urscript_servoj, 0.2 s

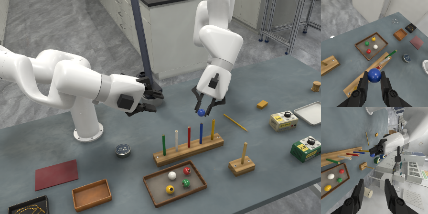R joints 66 -70 -58 160 -4 36 -149, 371 -155 1148, 15 85 -50, 11 49 87, 44. L joints 47 -21 -1 157 83 13 -75, 366 41 1038, 30 -64 -71, -73 -63 26, 26. Camera 1015 -427 1653, -72 33 -61, 45 89 -5
servoj([1.1490, -1.2252, -1.0123, 2.7912, -0.0753, 0.6363, -2.6024]) # right
rq_move(130) # right
servoj([0.8239, -0.3697, -0.0256, 2.7336, 1.4463, 0.2257, -1.3118]) # left
rq_move(179) # left

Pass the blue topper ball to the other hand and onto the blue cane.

servoj([0.7772, -0.3501, 0.1032, 2.7562, 1.2798, 0.1195, -0.9254]) # left
rq_move(205) # left
